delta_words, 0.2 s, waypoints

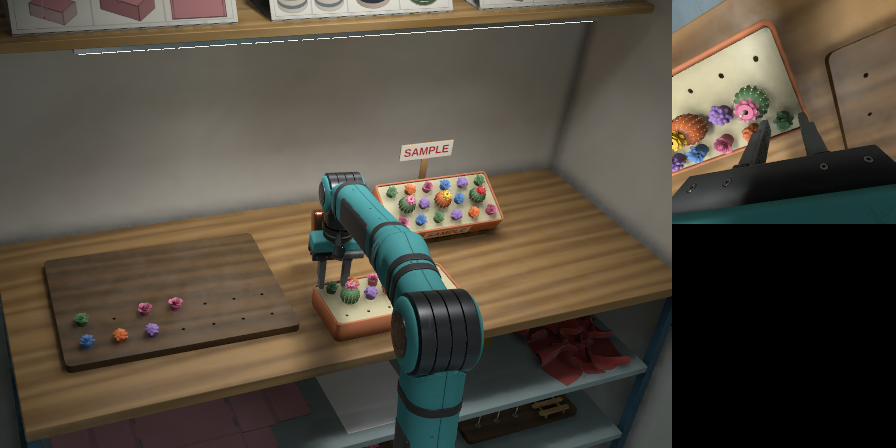R 100 1116 1513, 0 100 0, -97 0 -23, 39. Base. Camera 1190, 5 54 84, 100 -10 0

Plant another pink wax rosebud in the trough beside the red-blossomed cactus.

R left 10 up 50 near 1 tipaway 0 open 4 B500500500
